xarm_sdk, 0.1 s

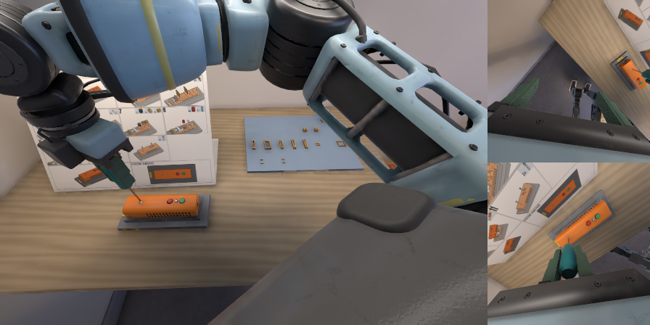R 515 29 145, 0 0 -100, -85 -53 0, 25. L 469 289 265, 0 0 -100, 0 -100 0, 110. Base. Head -34 48. Camera 219 -44 410, 55 -38 -74, -56 -83 0
right.set_servo_cartesian([514.8, 29.2, 144.7, -179.8, -0.3, -58.2])
right.set_gripper_position(190)
left.set_servo_cartesian([468.9, 288.6, 265.2, 180.0, 0.0, 0.0])
left.set_gripper_position(850)
base.move(0.0, 0.0, 0.0)
head.move(-34.3, 48.1)

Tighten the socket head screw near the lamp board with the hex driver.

right.set_servo_cartesian([514.8, 29.1, 145.7, -179.8, -0.3, -36.2])
right.set_gripper_position(3)
left.set_servo_cartesian([468.9, 288.5, 265.0, 180.0, 0.0, 0.0])
base.move(0.1, 0.0, 0.0)
